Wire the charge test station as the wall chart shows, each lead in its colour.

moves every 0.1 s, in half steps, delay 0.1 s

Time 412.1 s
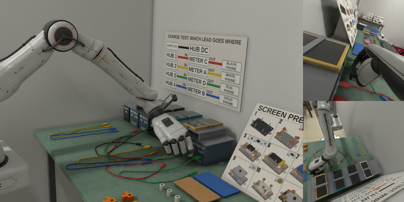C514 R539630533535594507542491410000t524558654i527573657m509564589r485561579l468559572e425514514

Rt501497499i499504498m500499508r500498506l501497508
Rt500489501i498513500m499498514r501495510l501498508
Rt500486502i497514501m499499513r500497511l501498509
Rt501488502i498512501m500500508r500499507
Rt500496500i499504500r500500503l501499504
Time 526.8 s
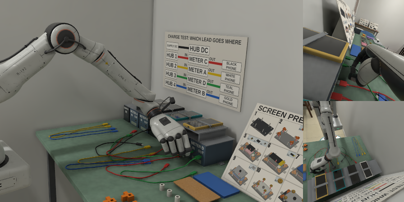C514 R537630532535593496540481411000t527557655i527572657m509564589r486561579l469560572e425516518

R489490489
R486490494
R485494498
R484498500
R482502501
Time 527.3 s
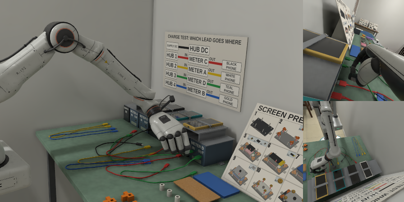C514 R536628533535594495540481410000t527557655i527572657m509564589r486561579l469560572e424516518

R483506499
R484510496
R488512493
R489514491
R492514486
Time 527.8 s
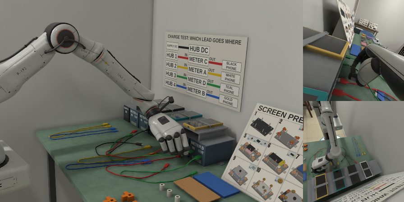C514 R535630534535593496540481410000t527558655i527572657m509564589r486561579l469560572e425517519

R493512483
R495508481
R494504479
R493498481
R491496484
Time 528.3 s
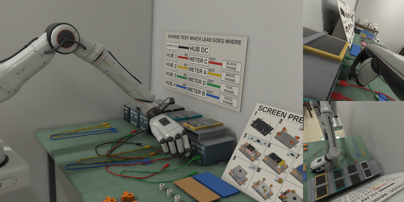C514 R537630532535593496540481411000t527557655i527572657m509564589r486561579l469560572e425516518

R487498491
R484500496
R486500496
R488502493
hold
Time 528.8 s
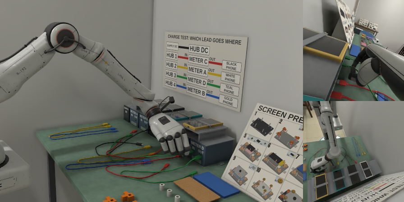C514 R536629533535593496540481410000t527557655i527572657m509564589r486561579l469560572e425516518

hold
hold
hold
hold
hold
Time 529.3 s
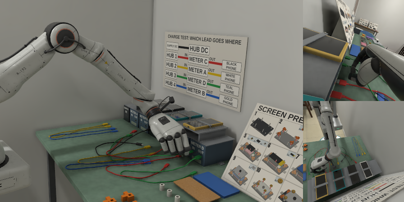C514 R536629533535593496540481410000t527557655i527572657m509564589r486561579l469560572e425516518

hold
hold
hold
hold
hold
hold
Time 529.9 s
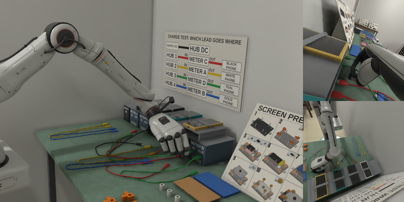C514 R536629533535593496540481410000t527557655i527572657m509564589r486561579l469560572e425516518

hold
hold
hold
hold
hold
hold
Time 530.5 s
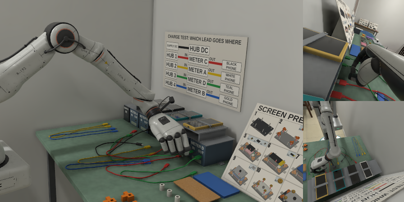C514 R536629533535593496540481410000t527557655i527572657m509564589r486561579l469560572e425516518

hold
hold
hold
hold
hold
hold
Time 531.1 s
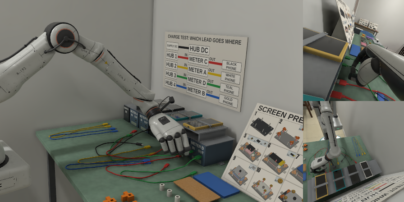C514 R536629533535593496540481410000t527557655i527572657m509564589r486561579l469560572e425516518

hold
hold
hold
hold
hold
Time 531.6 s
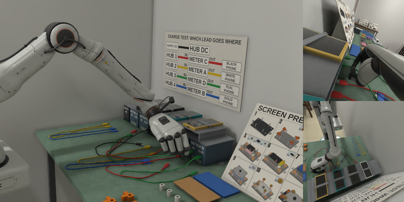C514 R536629533535593496540481410000t527557655i527572657m509564589r486561579l469560572e425516518

hold
hold
hold
hold
hold
hold
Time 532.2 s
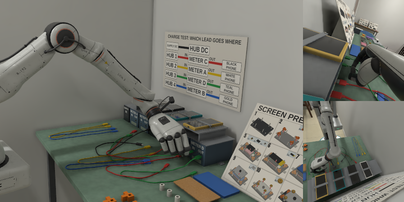C514 R536629533535593496540481410000t527557655i527572657m509564589r486561579l469560572e425516518

hold
hold
hold
hold
hold
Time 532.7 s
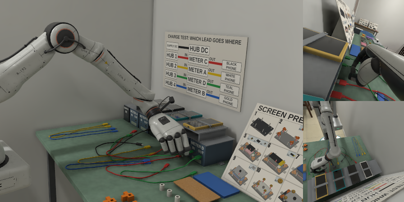C514 R536629533535593496540481410000t527557655i527572657m509564589r486561579l469560572e425516518

hold
hold
hold
hold
hold
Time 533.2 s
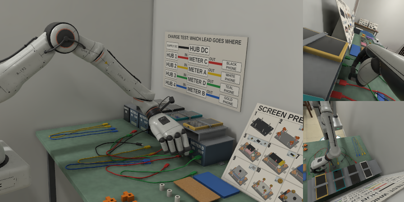C514 R536629533535593496540481410000t527557655i527572657m509564589r486561579l469560572e425516518

hold
hold
hold
hold
hold
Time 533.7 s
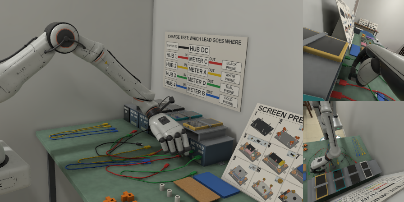C514 R536629533535593496540481410000t527557655i527572657m509564589r486561579l469560572e425516518

hold
hold
hold
hold
hold
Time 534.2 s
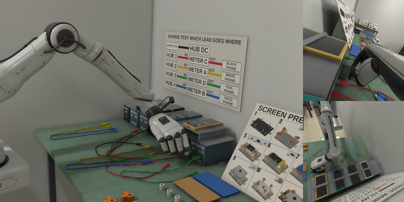C514 R536629533535593496540481410000t527557655i527572657m509564589r486561579l469560572e425516518

R487502489
R484502488
R484502486
R484502486
hold
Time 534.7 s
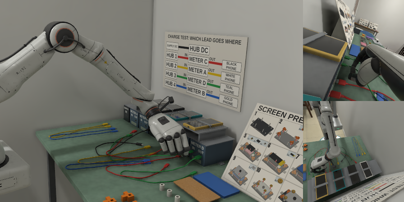C514 R535629533535593496540481410000t527557655i527572657m509564589r486561579l469560572e424515518

hold
hold
hold
hold
hold
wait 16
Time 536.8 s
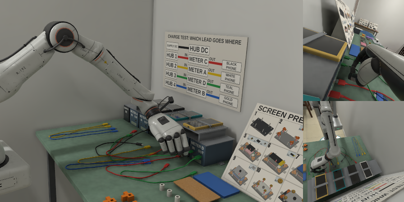C514 R535629532535593496540481410000t528557655i527572657m509564589r486561579l469560572e424515518

hold
hold
hold
hold
hold
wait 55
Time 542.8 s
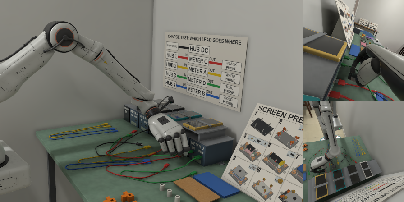C514 R535629532535593496540481410000t528557655i527572657m509564589r486561579l469560572e424515518

hold
hold
hold
hold
hold
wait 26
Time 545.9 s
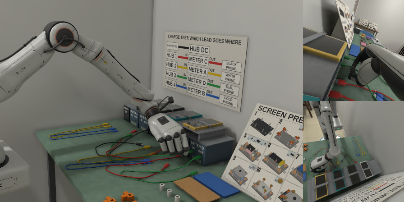C514 R535629532535593496540481410000t528557655i527572657m509564589r486561579l469560572e424515518

hold
hold
hold
hold
R487502489
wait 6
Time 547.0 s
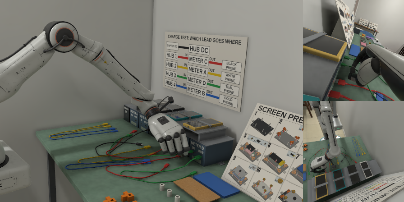C514 R535629532535593496540481410000t528557655i527572657m509564589r486561579l469560572e424515518

hold
hold
hold
hold
hold
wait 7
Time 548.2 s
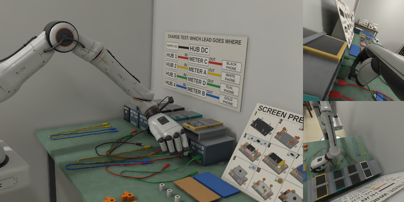C514 R535629532535593496540481410000t528557655i527572657m509564589r486561579l469560572e424515518

hold
hold
hold
hold
hold
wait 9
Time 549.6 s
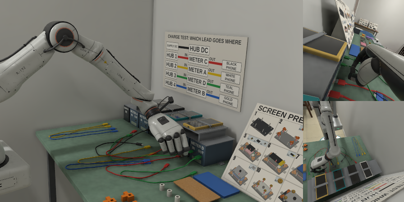C514 R535629532535593496540481410000t528557655i527572657m509564589r486561579l469560572e424515518

hold
hold
hold
hold
hold
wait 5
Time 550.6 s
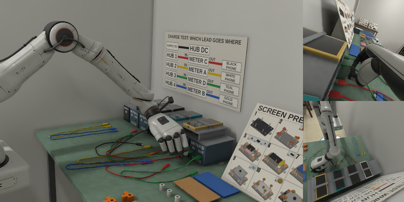C514 R535629532535593496540481410000t528557655i527572657m509564589r486561579l469560572e424515518

hold
hold
hold
hold
hold
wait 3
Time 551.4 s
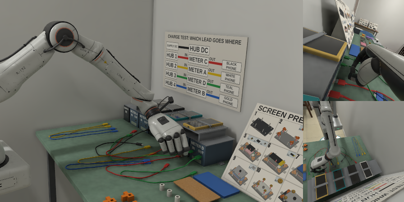C514 R535629532535594496540481410000t528557655i527572657m509564589r486561579l469560572e424515518

hold
hold
hold
hold
hold
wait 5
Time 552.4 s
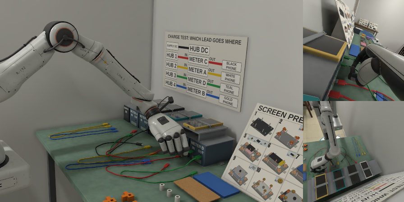C514 R535629532535594496540481410000t528557655i527572657m509564589r486561579l469560572e424515518

hold
hold
hold
hold
hold
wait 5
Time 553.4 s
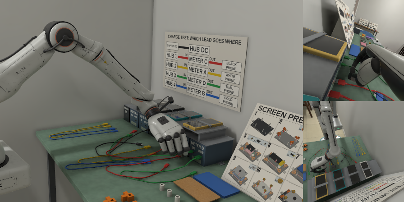C514 R535629532535593496540481410000t528557655i527572657m509564589r486561579l469560572e424515518

hold
hold
hold
hold
hold
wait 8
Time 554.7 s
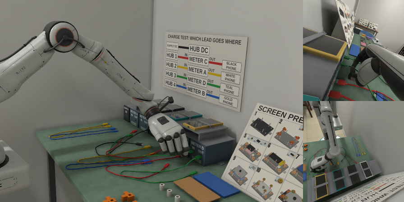C514 R535629532535593496540481410000t528557655i527572657m509564589r486561579l469560572e424515518

hold
hold
hold
hold
hold
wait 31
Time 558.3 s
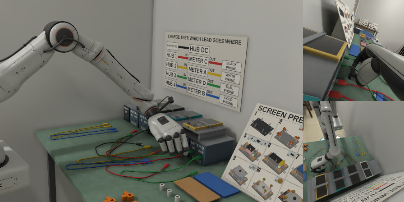C514 R535629532535593496540481410000t528557655i527572657m509564589r486561579l469560572e424515518

hold
hold
hold
hold
hold
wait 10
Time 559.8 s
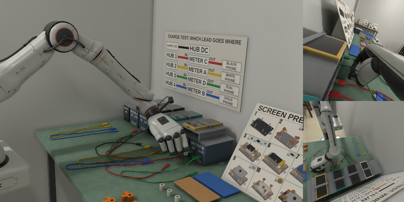C514 R535629532535593496540481410000t528557655i527572657m509564589r486561579l469560572e424515518

hold
hold
hold
hold
hold
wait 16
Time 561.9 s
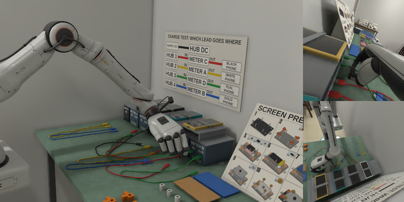C514 R535629532535593496540481410000t529557655i527572657m509564589r486561579l469560572e424515517

hold
hold
hold
hold
hold
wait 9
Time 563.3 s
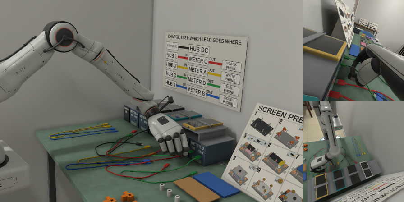C514 R535629532535593496540481410000t529557656i527572657m509564589r486561579l469560572e424515517

hold
hold
hold
hold
hold
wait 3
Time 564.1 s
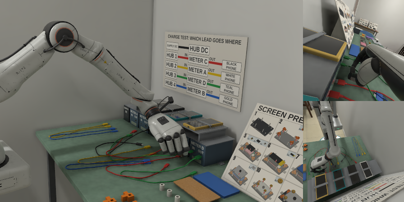C514 R535629532535593496540481410000t529557656i527572657m509564589r486561579l469560572e424515517

hold
hold
hold
hold
hold
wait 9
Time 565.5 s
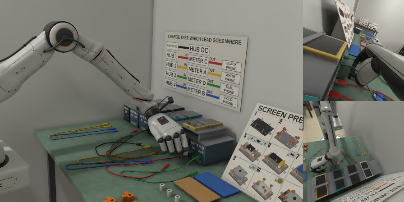C514 R535629532535593496540481410000t529557656i527572657m509564589r486561579l469560572e424515517

hold
hold
hold
hold
hold
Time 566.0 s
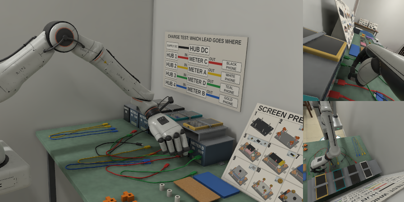C514 R535629532535593496540481410000t529557656i527572657m509564589r486561579l469560572e424515517

hold
hold
hold
hold
hold
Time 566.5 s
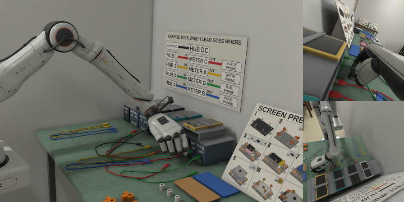C514 R535629532535593496540481410000t529557656i527572657m509564589r486561579l469560572e424515517

hold
hold
hold
hold
hold
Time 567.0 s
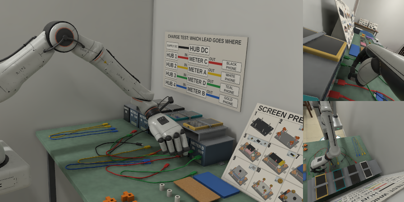C514 R535629532535593496540481410000t529557656i527572656m509564589r486561579l469560572e424515517

hold
hold
hold
hold
hold
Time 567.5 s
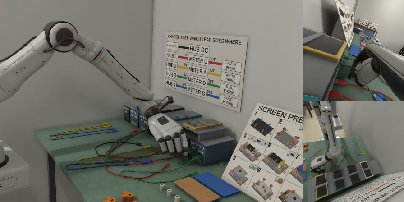C514 R535629532535593496540481410000t529557656i527572656m509564589r486561579l469560572e424515517

hold
hold
hold
hold
hold
hold
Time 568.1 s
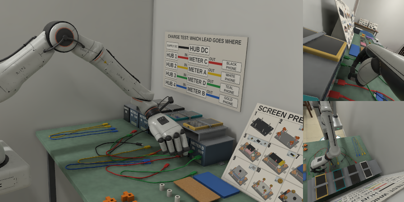C514 R535629532535593496540481410000t529557656i527572656m509564589r486561579l469560572e424515517

hold
hold
hold
hold
hold
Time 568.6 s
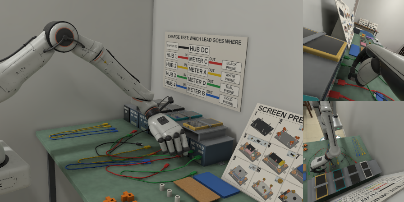C514 R535629532535593496540481410000t529557656i527572656m509564589r486561579l469560572e424515517

hold
hold
hold
hold
hold
R492502486
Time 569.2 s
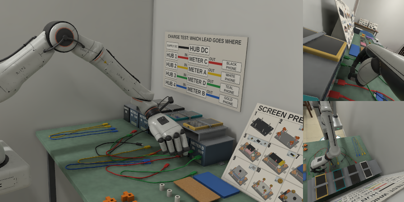C514 R535629532535593496540481410000t529557656i527572656m509564589r486561579l469560572e424515517

R495502481
R496502478
R495502476
hold
hold
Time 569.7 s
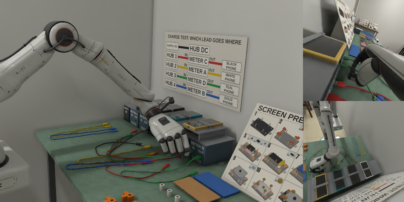C514 R536629530535593496540481411000t529557656i527572656m509564589r486561579l469560572e424515517

hold
R499498496501500498500
hold
hold
hold
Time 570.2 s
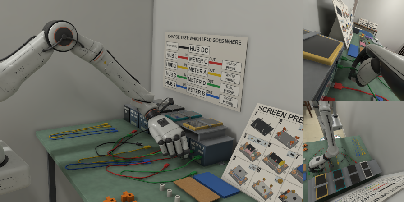C514 R535630528536593496539481410000t527558655i527572656m509564589r486561579l469560572e424515516

hold
hold
hold
hold
hold
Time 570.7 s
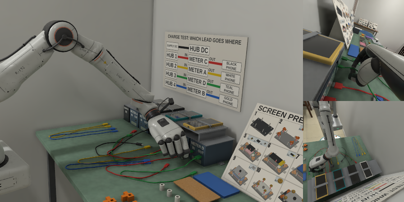C514 R535630529536593496539481410000t527558655i527572656m509564589r486561579l469560572e424515516

hold
hold
hold
hold
hold
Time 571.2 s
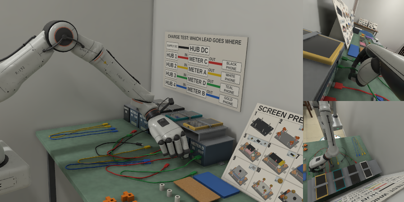C514 R535630529536593496539481410000t527558655i527572656m509564589r486561579l469560572e424515516

hold
hold
hold
hold
hold
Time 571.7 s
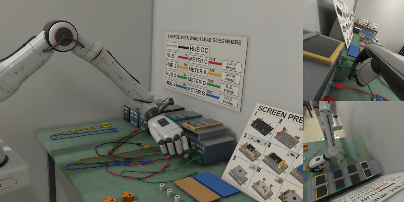C514 R535630529536593496539481410000t527558655i527572656m509564589r486561579l469560572e424515516

hold
hold
hold
hold
hold
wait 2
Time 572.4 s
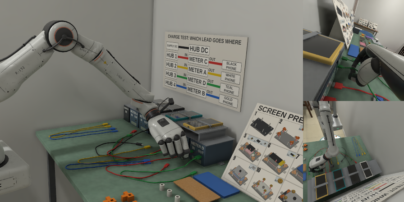C514 R535630529536593496539481410000t527558655i527572656m509564589r486561579l469560572e424515516

hold
hold
hold
hold
hold
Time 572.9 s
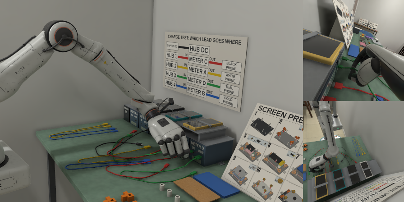C514 R535630529536593496539481410000t527558655i527572656m509564589r486561579l469560572e424515516

hold
hold
hold
hold
hold
hold
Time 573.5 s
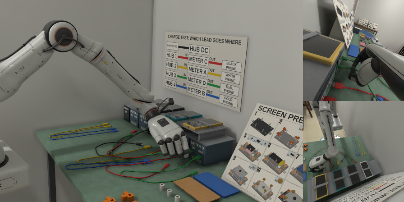C514 R535630529536593496539481410000t527558655i527572656m509564589r486561579l469560572e424515516

hold
R493498506
R491498511
R489498513
R489498513
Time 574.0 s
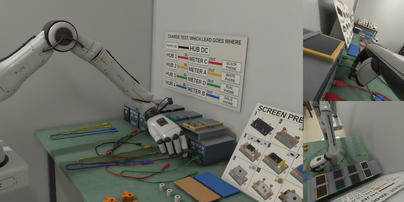C514 R534630530536593496539481410000t527558655i527572656m509564589r486561579l469560572e424515517

R488498516
R490498515
R491498513
R493498506
hold
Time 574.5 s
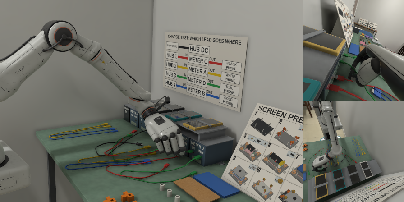C514 R532630534536593496539481410000t527558655i527572656m509564589r486561579l469560572e423515519

R498498501
hold
hold
hold
hold
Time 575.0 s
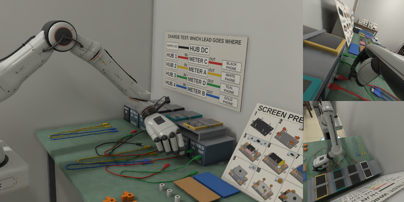C514 R531630535536593496539481410000t527558655i527572656m509564589r486561579l469560572e423515519

hold
hold
hold
hold
hold
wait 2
